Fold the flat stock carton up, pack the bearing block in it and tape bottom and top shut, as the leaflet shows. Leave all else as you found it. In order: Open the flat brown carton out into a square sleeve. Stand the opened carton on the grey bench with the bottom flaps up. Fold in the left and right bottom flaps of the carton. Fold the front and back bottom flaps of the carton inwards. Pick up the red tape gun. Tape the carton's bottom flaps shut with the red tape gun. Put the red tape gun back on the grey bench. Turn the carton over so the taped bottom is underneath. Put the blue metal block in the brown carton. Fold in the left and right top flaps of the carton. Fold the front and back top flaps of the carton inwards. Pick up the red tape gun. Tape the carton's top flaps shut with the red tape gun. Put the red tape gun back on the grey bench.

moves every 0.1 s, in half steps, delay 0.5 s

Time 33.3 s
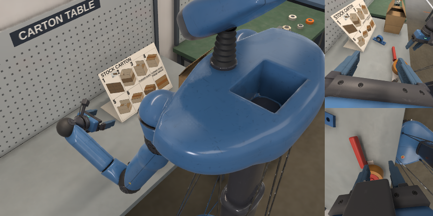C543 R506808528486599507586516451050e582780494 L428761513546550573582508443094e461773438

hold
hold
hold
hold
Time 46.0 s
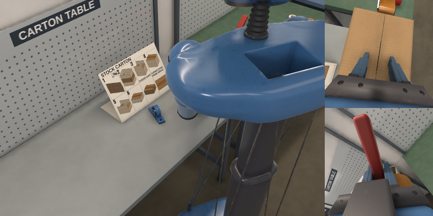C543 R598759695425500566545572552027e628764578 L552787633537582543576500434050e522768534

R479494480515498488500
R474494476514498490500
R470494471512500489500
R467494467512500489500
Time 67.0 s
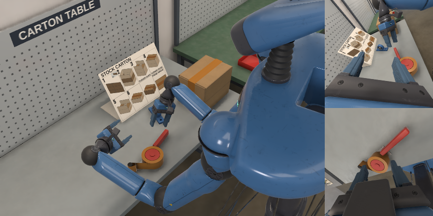C543 R488797539467591473582541539066e566775512 L452764497540532586549571450076e498771417

R507474509509454535503 L489514464523522563500
R507474509510456537500 L489514464521524560500
R508474507513458541503 L492516463521524560504
R507472509515458541500 L490516463521524560500
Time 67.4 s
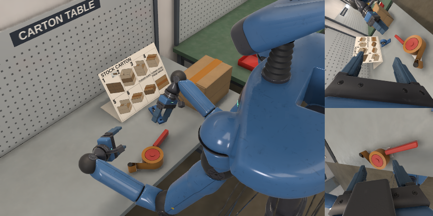C543 R489792541457582463551556566072e569775514 L450767489538535586503592461079e499772413

R507472509517460542503 L490514463519524560500
R507472509517460544500 L489514464519526562500
R507474509518462545503 L489514464521526562503
R507472509520464547500 L489516464519526560500
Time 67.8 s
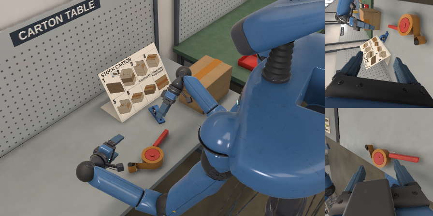C543 R491786543449572453508558581078e571775517 L447770481535538585454587480083e500773410

R507472509522466548503 L490516463519526560500
R509472511523466548500 L490514463519528562500
R509472510525466551503 L490514463519528562504
R509472510525468551500 L489514464519528560500
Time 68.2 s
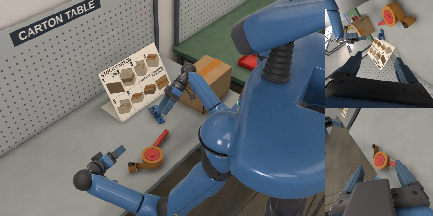C543 R492779545441559445461539583084e572774519 L444774472533541585415553508086e500773407

R506480506518476538500 L493512472514522545500
R503490503509488518500 L496506486505510521500
hold
hold
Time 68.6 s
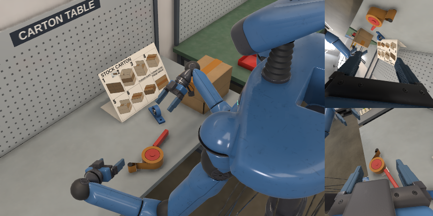C543 R494773548436546438432504573090e573774521 L442778464531543585405507531090e500773405

hold
B500498500
B501494499
B501487498
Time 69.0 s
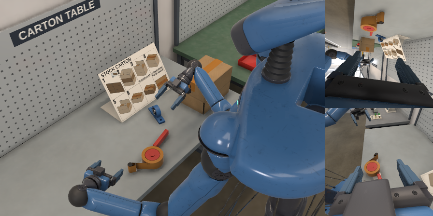C543 R495771548436542436426490567090e573773523 L441779461531544584408492538090e500773403

L502498505 B501480497
L504498508499500502500 B501473495
B502467494
B503461493
B503456492
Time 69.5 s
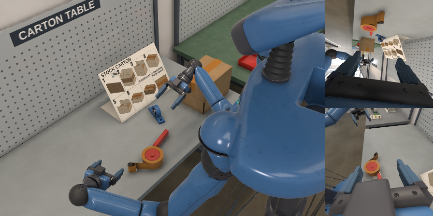C543 R497771551436542436427490567090e575773526 L443779464531544584408492538090e501773406

B503451491
B503447491
B503443490
B503440490
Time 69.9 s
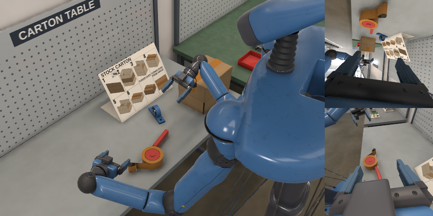C543 R505771565435542437428490568090e583773538 L450779479532544584409491540090e507773420

B504437489
L502498501 B504436489
B503435489
B503435489
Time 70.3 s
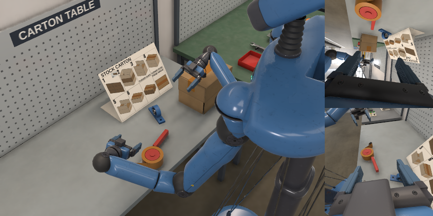C543 R520771587433542439430490570090e597773558 L462779503535544583410491543090e518773443

B504434488
B504436488
B503438489
B503441490
